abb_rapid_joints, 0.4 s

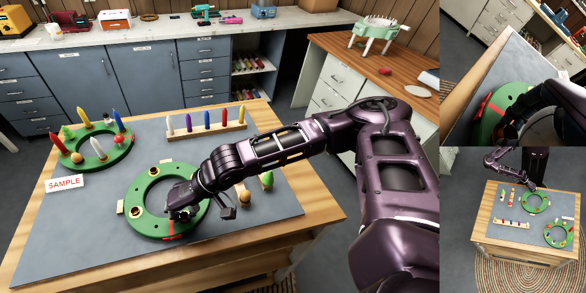R joints 87 48 -108 129 67 -37 12, 368 -23 923, 2 5 -100, 24 97 5, 13, tips 12 26 104, 20 50 105, 4 54 105, -9 36 47, -18 35 42. Torso joints 674. Base. Head -20 46. Camera 127 -29 1401, 65 -23 -72, -33 -94 0
MoveAbsJ [86.6,48.0,-107.6,128.9,67.2,-36.7,11.6], vmax, fine, tool0;
g_MoveTo 13.4;
Set_thumb [12.3,26.3,104.2];
Set_index [20.2,50.2,105.3];
Set_middle [4.5,54.3,104.9];
Set_ring [-8.7,36.0,46.6];
Set_little [-18.2,34.8,42.4];
Set_torso [674.4];
Set_base [0.0,0.0,0.0];
Set_head [-19.5,46.0];

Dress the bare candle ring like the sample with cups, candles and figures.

MoveAbsJ [85.5,47.6,-109.2,128.0,64.8,-35.3,12.2], vmax, fine, tool0;
g_MoveTo 0.3;
Set_thumb [12.9,40.4,99.4];
Set_index [19.0,43.9,103.3];
Set_middle [4.5,46.3,101.5];
Set_ring [-8.8,36.2,46.3];
Set_little [-17.6,34.3,42.8];
Set_torso [675.3];
